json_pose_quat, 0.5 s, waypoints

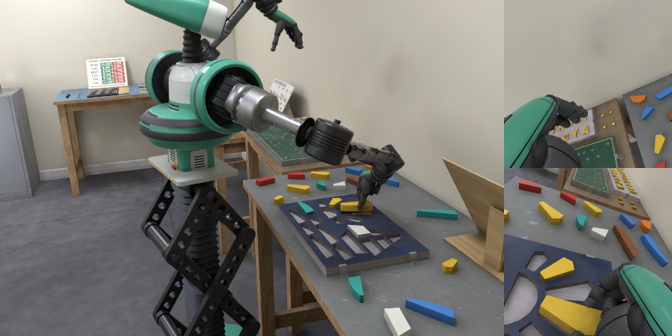R 434 -246 899, -23 17 -96, 52 86 3, 18, tips 15 24 124, 15 69 126, 6 44 67, -10 41 59, -21 41 54. L 457 195 1358, 0 0 -100, -100 0 0, 96, tips 15 12 123, 21 -106 124, 4 -106 125, -13 -107 122, -28 -104 102. Base. Camera -534 -1379 1522, 44 84 -32, 88 -48 -5
{"right": {"position": [0.434, -0.246, 0.899], "rotation": [0.134, -0.264, -0.954, -0.054], "gripper": 0.018, "thumb": [0.015, 0.024, 0.124], "index": [0.015, 0.069, 0.126], "middle": [0.006, 0.044, 0.067], "ring": [-0.010, 0.041, 0.059], "little": [-0.021, 0.041, 0.054]}, "left": {"position": [0.457, 0.195, 1.358], "rotation": [0.001, 0.708, -0.707, -0.001], "gripper": 0.096, "thumb": [0.015, 0.012, 0.123], "index": [0.021, -0.106, 0.124], "middle": [0.004, -0.106, 0.125], "ring": [-0.013, -0.107, 0.122], "little": [-0.028, -0.104, 0.102]}, "base": [0.000, 0.000, 0.000]}

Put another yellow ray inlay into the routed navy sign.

{"right": {"position": [0.434, -0.246, 0.895], "rotation": [0.134, -0.265, -0.953, -0.053], "gripper": 0.003, "thumb": [0.015, 0.029, 0.123], "index": [0.016, 0.063, 0.124], "ring": [-0.010, 0.042, 0.060], "little": [-0.021, 0.040, 0.054]}, "left": {"position": [0.456, 0.195, 1.358], "rotation": [0.000, 0.707, -0.707, 0.000]}}
